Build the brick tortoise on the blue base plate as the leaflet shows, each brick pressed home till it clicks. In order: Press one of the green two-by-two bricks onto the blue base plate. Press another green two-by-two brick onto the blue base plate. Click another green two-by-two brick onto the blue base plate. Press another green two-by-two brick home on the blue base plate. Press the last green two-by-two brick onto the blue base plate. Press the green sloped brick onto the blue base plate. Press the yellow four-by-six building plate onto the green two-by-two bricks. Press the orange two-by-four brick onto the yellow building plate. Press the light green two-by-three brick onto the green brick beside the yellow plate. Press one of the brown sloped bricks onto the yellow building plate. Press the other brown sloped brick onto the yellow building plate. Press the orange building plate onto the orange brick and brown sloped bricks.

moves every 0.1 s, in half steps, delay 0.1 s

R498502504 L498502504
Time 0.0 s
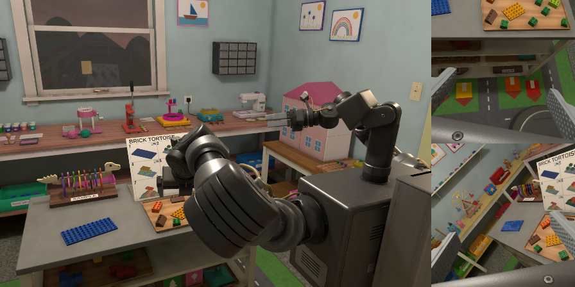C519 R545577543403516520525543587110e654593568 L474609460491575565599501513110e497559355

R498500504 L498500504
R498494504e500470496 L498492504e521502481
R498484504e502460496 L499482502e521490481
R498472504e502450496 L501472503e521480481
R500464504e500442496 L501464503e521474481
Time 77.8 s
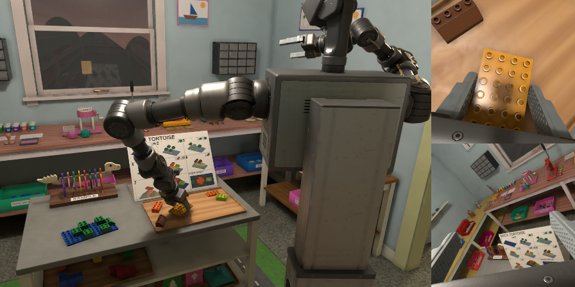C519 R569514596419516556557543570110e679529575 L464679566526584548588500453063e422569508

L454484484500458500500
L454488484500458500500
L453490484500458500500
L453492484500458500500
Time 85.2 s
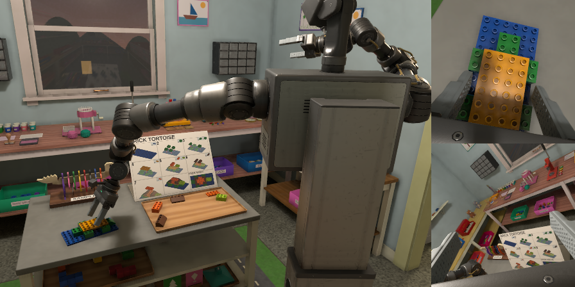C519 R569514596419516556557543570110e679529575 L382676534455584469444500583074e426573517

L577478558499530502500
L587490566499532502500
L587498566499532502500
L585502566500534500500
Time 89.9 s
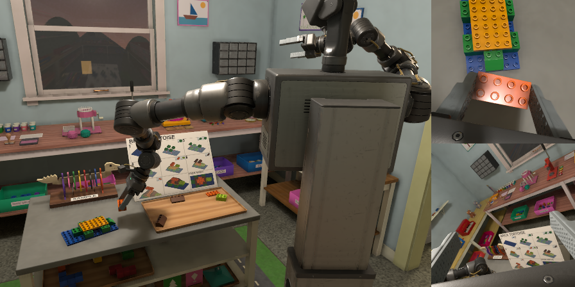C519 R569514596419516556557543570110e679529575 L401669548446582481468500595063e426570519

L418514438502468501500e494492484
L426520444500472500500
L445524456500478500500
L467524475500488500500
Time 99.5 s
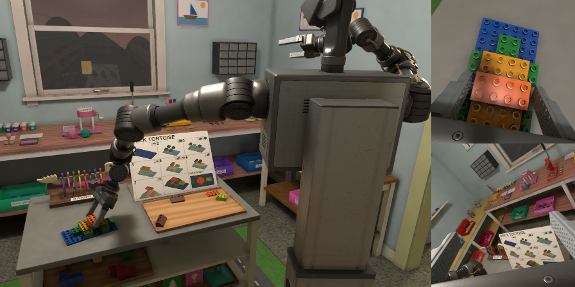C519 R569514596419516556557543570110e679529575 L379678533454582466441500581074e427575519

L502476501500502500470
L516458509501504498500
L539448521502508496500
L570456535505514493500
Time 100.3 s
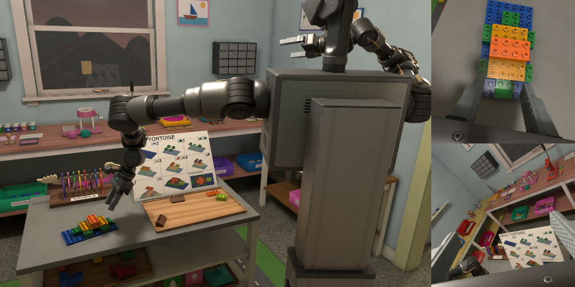C519 R570514596419516556557543570110e679529575 L397666541454586476453499588044e423566514

L608506556502522490500
L607504556502522490500
L608504556502522490500e522512554
L608504558501522492500e527500569
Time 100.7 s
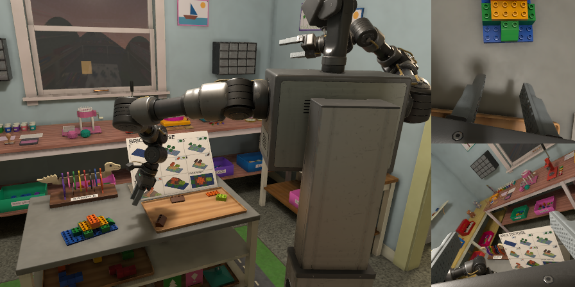C519 R569514596419516556557543570110e679529575 L422666554458590486469500595044e427569524

L607502560503522493500e534492581
L605502559501520494500e542490588
L606504557500520496500e550486594
L606504557500520496500e563484600
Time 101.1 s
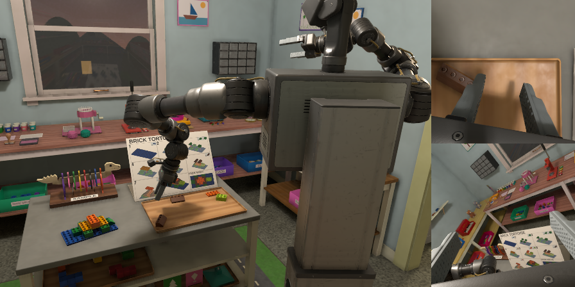C519 R569514596419516556557543570110e679529575 L441666564460592493482500598044e433568536

L607502556501520498500e571476601
L607502554500520500500e585472605
L606502553499518502500e594480598
L606502551498518504500e604484592
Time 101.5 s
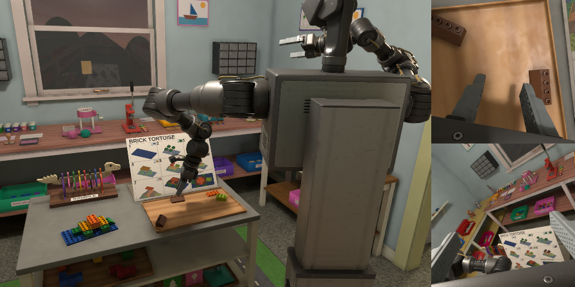C519 R569514596419516556557543570110e679529575 L465667577461592499498500600044e453564562

L609502550500518504500e611492581
L609502550501518507500e626490577
L606504547501516507500e625494564
L610510548501516507500
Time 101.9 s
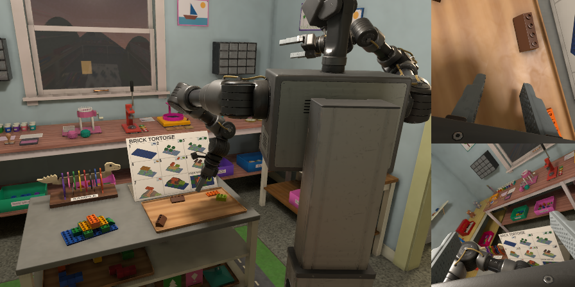C519 R569514596419516556557543570110e679529575 L486667587457590504510500600044e477563577

L604522546500516509500
L588538539501514507500
L570550531502512505500
L543550517
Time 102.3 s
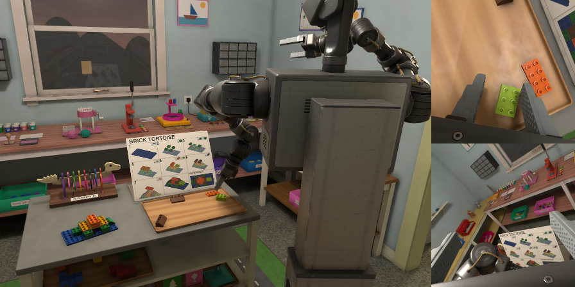C519 R570514596419516556557543570110e679529575 L506672595453588509520500598044e499570582

L518540508
L504522502500502500500
L500510500
hold
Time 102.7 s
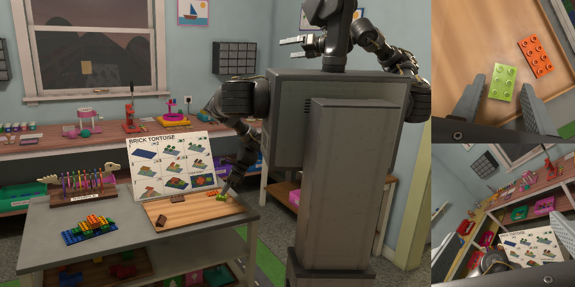C519 R569514596419516556557543570110e679529575 L510678597453587511522500598044e503574581

hold
hold
L497506501
L497514503
L497524503500498500500
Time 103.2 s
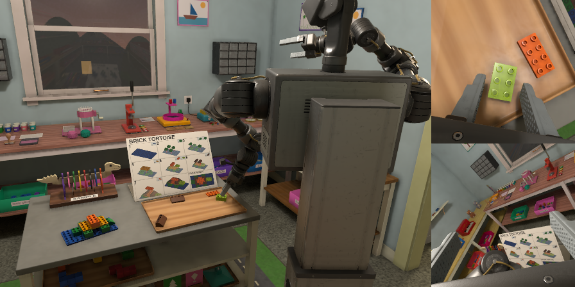C519 R569514596419516556557543570110e679529575 L510679597453588511522500597044e503575581

L497530501
L500528500
L500522500
hold
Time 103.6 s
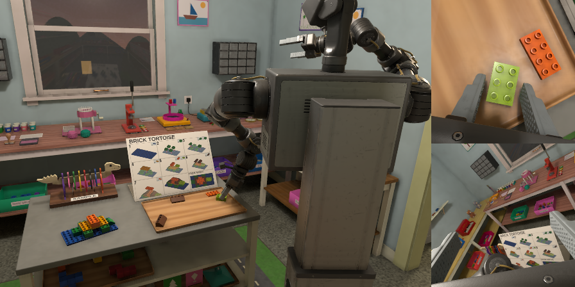C519 R569514596419516556557543570110e679529575 L510683597453588510522500598044e504578580

hold
hold
L500502500500500500460
L500502500500500500460
L500502500500500500460
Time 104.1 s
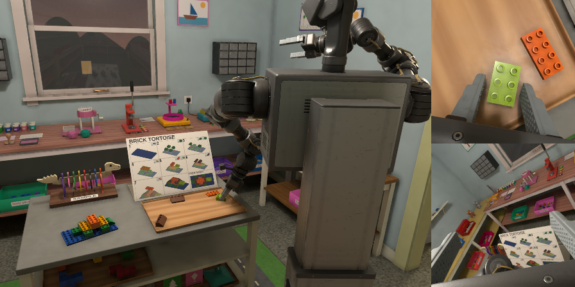C519 R569514596419516556557543570110e679529575 L510684597453588510522500598040e504579580

L500502500500500500467
hold
hold
L500496500
L500484500
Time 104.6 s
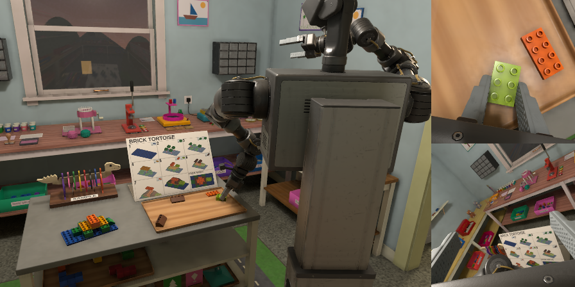C519 R569514596419516556557543570110e679529575 L510684597453588510522500598031e504579580

L491466496
L477446488500496500500e465450511
L452440475500492500500e445444506
L426446461500486500500e421450496
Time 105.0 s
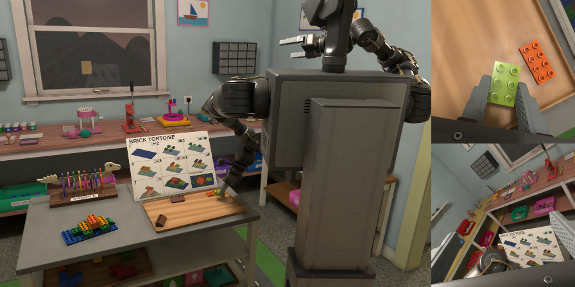C519 R570514596419516556557543570110e679529575 L507676596453588510520499598031e500574581

L408460451500484500500e406460485
L399472447498482499500e401466476
L397480446497482501500
L397486446499482502500
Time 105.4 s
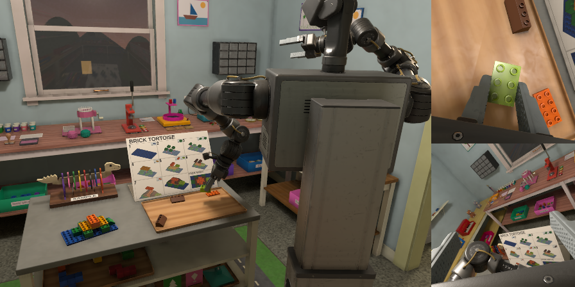C519 R569514596419516556557543570110e679529575 L488668586452588505509500600031e483565579

L399490447500484500500
L398494444500484500500
L398496444500482500500
L396496443500482500500e410476436
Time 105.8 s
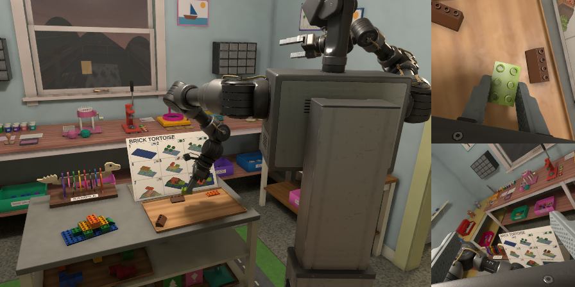C519 R570514596419516556557543570110e679529575 L468665576452588499498500600031e463562570

L395498445500482500500e416476433
L397500446500482500500
L399502447500482500500e420490414
L397500446500484500500e423498403
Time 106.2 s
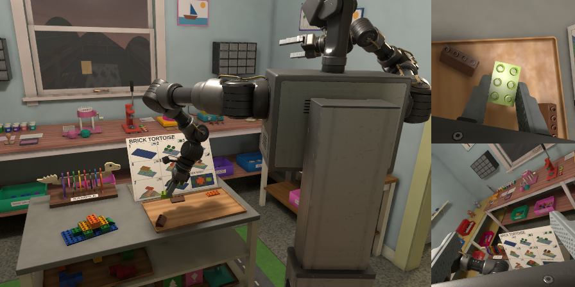C519 R569514596419516556557543570110e679529575 L446665565452588493485500599031e446559557

L395502445500484500500
L396502443499482502500e437498400
L396502443500482500500e447496402
L397502446500482500500e455500404
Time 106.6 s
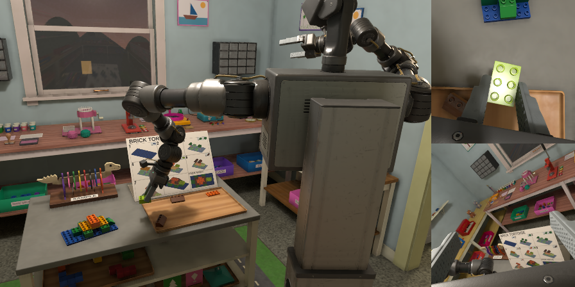C519 R569514596419516556557543570110e679529575 L423665552454588486471500596031e429559533

L397502446502484501500
L397504446501484503500
L397506446501482503500
L399506447500482500500
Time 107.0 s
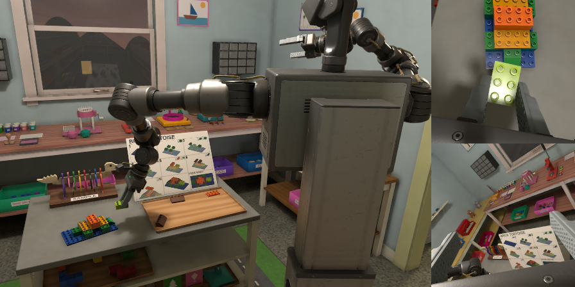C519 R569514596419516556557543570110e679529575 L402665542455587481460500592031e423558518

L397506446500482500500
L399508447500484500500
L400512445500484500500
L400514445500484500500
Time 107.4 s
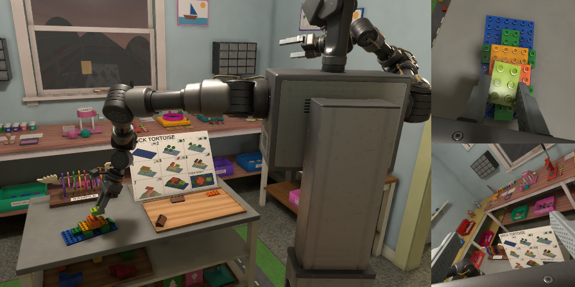C519 R569514596419516556557543570110e679529575 L381667531459588475449501586031e422558512

L411522454502484501500
L430534465501488503500
L459540480499494502500e512540518
L484538491
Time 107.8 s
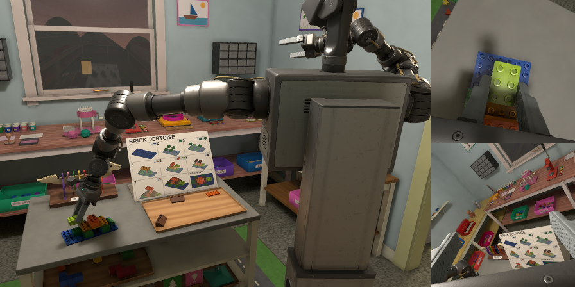C519 R569514596419516556557543570110e679529575 L367671524460587472442500582031e423563514

L497528497
L502516501
hold
hold
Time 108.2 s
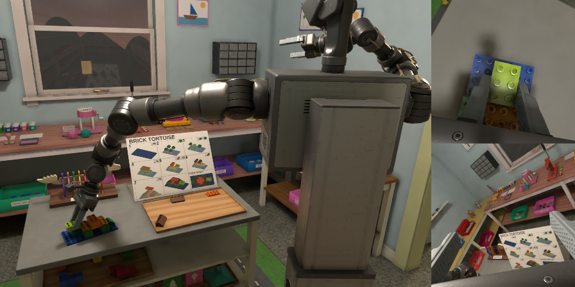C519 R569514596419516556557543570110e679529575 L366676523460587472442500582031e424569517

hold
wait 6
L501504503
L501508503500498500500
L502510501
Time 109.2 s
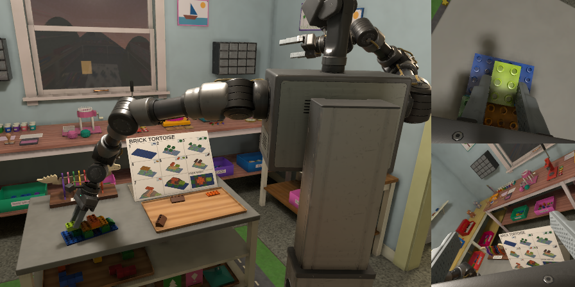C519 R569514596419516556557543570110e679529575 L366676523461587472442500581031e425569517

L500510500
L500508500
L500508500
L501508498
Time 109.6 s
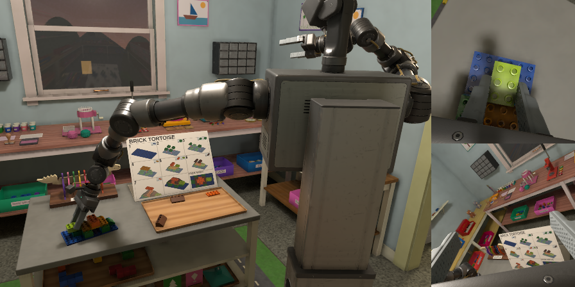C519 R569514596419516556557543570110e679529575 L367678523461587471441500581031e425570518

L500510500
L500514500501500498500
L501520503502500496500
L501524503
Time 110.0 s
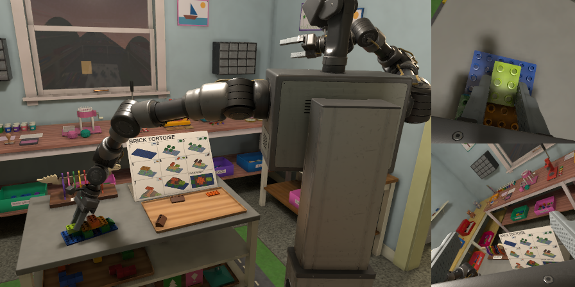C519 R570514596419516556557543570110e679529575 L366679523461588472441500581031e426572519

L500526504502500496500
L500530504
L500530504502502495500
hold
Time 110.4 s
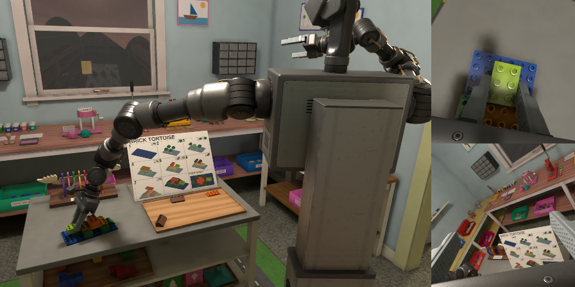C519 R571514596419516556557543570110e679529575 L367679523461587471441500581031e427573520

L500530504
hold
hold
L499518502502500496500
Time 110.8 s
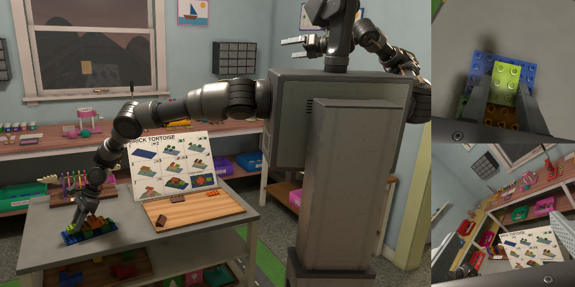C519 R571514596419516556557543570110e679529575 L367679523461587472441500581031e427573519

L500506500500500500511
L500504500
hold
hold
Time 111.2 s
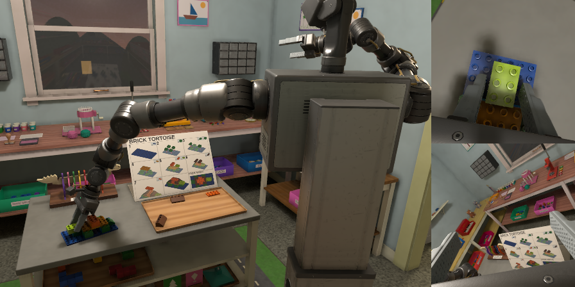C519 R569514596419516556557543570110e679529575 L366680523460587471441500581042e426572519

L504496500
L502486501
L501476503501498498534
L517462516503490497500
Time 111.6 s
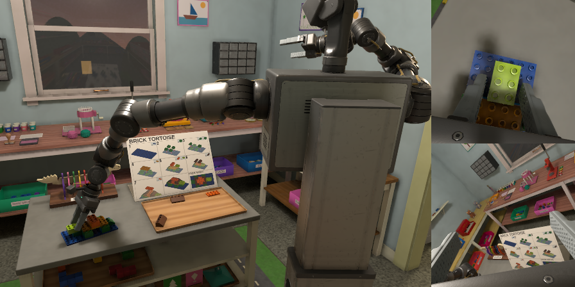C519 R570514596419516556557543570110e679529575 L367677523461587471441500581042e425571518

L542456534504482495500
L568464554508472492500
L587478566509464489500
L593492571511462490500
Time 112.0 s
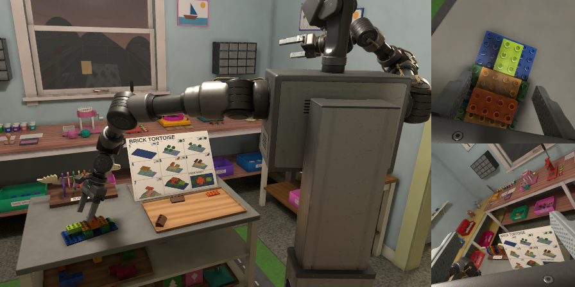C519 R570514596419516556557543570110e679529575 L379669533470591470428499569076e424564518

L594498574511462490500
L594500574511460490500
L596500575513460490500e512494538
L596502575514460493500e512494533
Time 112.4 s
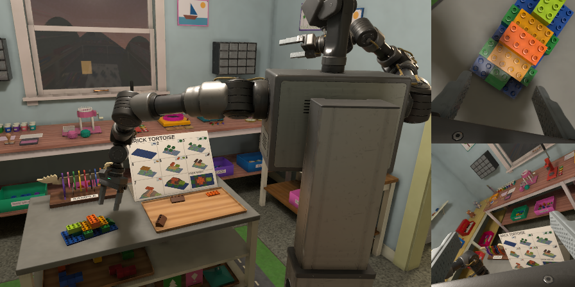C519 R569514596419516556557543570110e679529575 L395668546483594471413500550076e425564523

L596502575514460493500e511500525
L594504574514460493500e511506520
L594504574515462496500e510504522
L594506574515462496500
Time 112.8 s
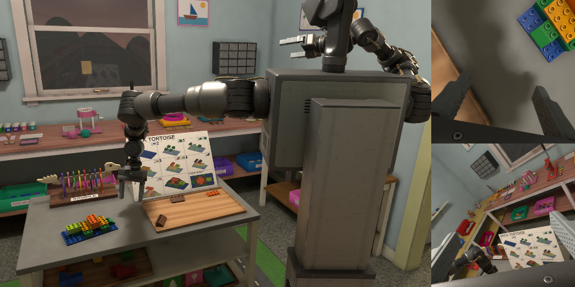C519 R569514596419516556557543570110e679529575 L415668561494597477403500524076e428564529

L594506574515462496500
L596510575516460498500
L593512576515460500500
L594516574515460500500
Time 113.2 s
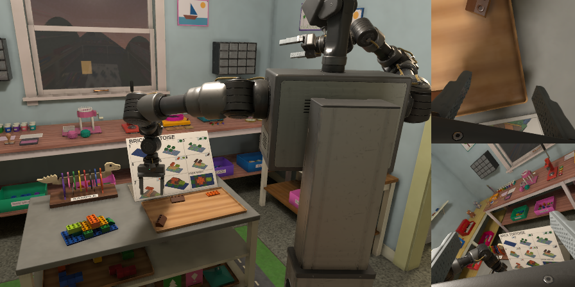C519 R569514596419516556557543570110e679529575 L434670576500599487400500497076e431567534

L592520573514462502500
L586528568514466502500
L574536561512470503500e534526537
L548536539508480501500e527520529
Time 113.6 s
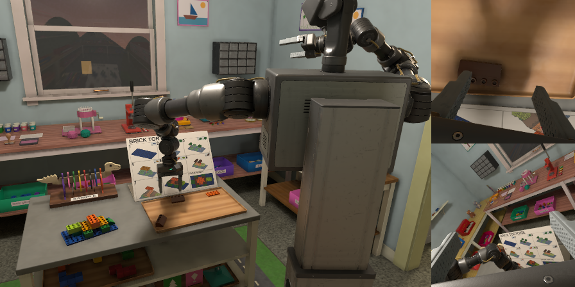C519 R569514596419516556557543570110e679529575 L452674590501600497404500472076e437572541

L524532519504490500500e517514516
L507520505502496501500
hold
hold
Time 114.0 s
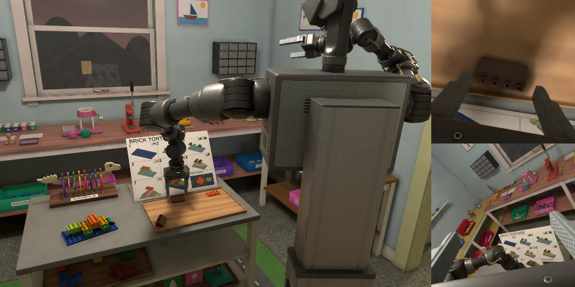C519 R569514596419516556557543570110e679529575 L457679594500600500406500465076e441576546

L500502500
hold
L501506498
L502510496
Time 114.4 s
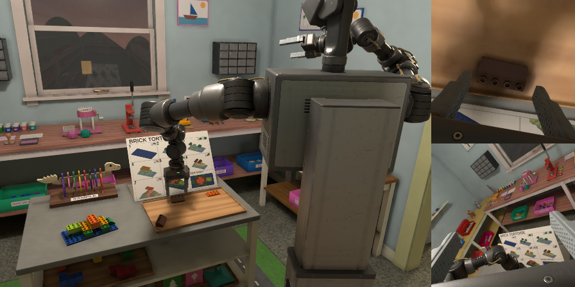C519 R569514596419516556557543570110e679529575 L457679594500600500406500465076e441576546

L503518497
L503526497
L503530499
L501528498
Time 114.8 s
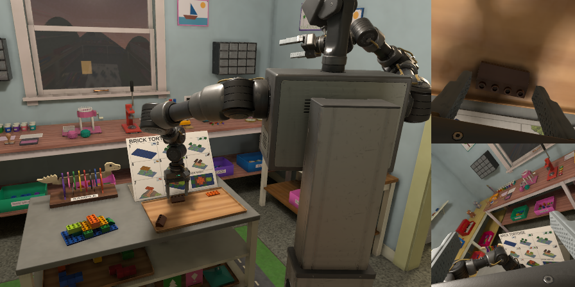C519 R569514596419516556557543570110e679529575 L458683593500600500406500465076e443579546

L500520500
hold
hold
hold
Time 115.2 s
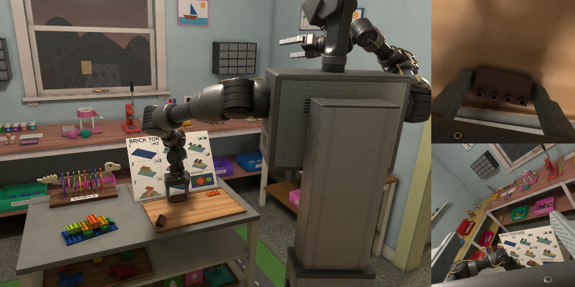C519 R569514596419516556557543570110e679529575 L457686593500600500406500465076e444580547

L500502500500500500460
L500502500500500500460
L500502500500500500460
L500502500500500500460
L500502500500500500490
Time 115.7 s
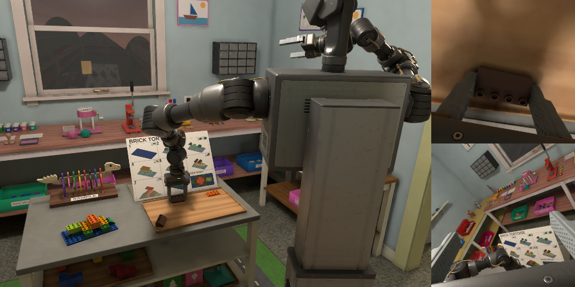C519 R569514596419516556557543570110e679529575 L457686593500600500406500465063e444580546

L500502500500500500490
L502496501500500500490
L502484501
L493464495500504500500
L480442485500508500500
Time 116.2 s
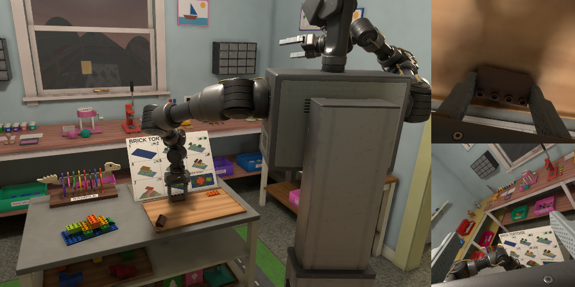C519 R569514596419516556557543570110e679529575 L458683593500600500406500465063e443579546

L460432467500518500500
L437438448500528500500
L421454437500534500500
L413468429500538500500
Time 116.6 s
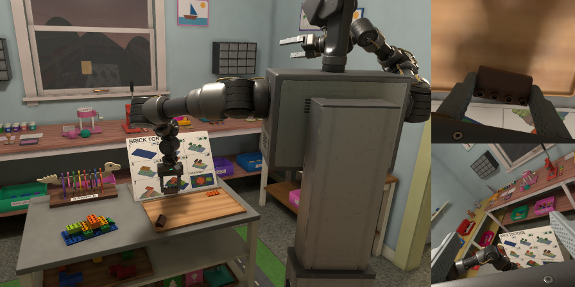C519 R570514596419516556557543570110e679529575 L448671586500600500402500479063e435571538

L411478428500540500500
L411486428498540499500
L411492430498540499500
L409496429500540500500
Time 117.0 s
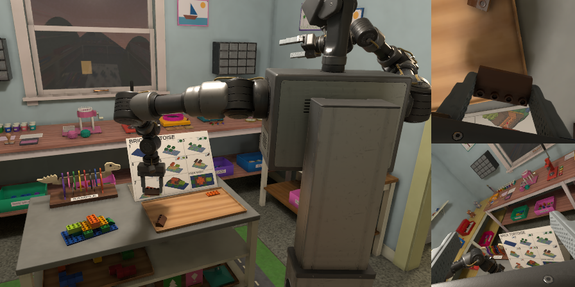C519 R569514596419516556557543570110e679529575 L430666572500600500400500507063e426564523

L409500429502540501500
L409502429499540502500
L411502430499540502500
L411502430500542500500
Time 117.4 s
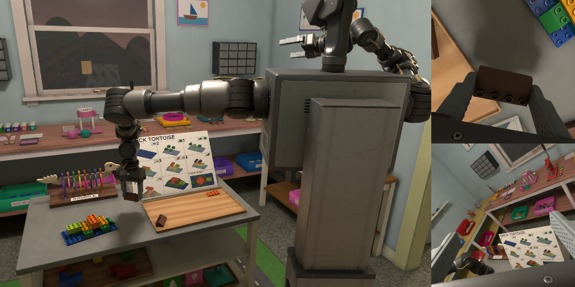C519 R569514596419516556557543570110e679529575 L410666556500600500407500538063e421559509

L411504430500542500500
L411506430499542502500
L412508431501540503500
L412510433502540501500
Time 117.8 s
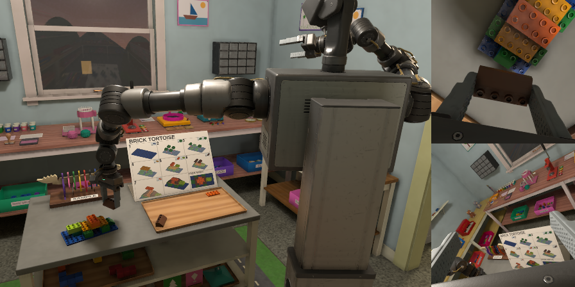C519 R569514596419516556557543570110e679529575 L394666544500600500420500560063e420557505

L414514432500538500500
L422520439499536502500
L439526454499528502500
L466528474499516502500
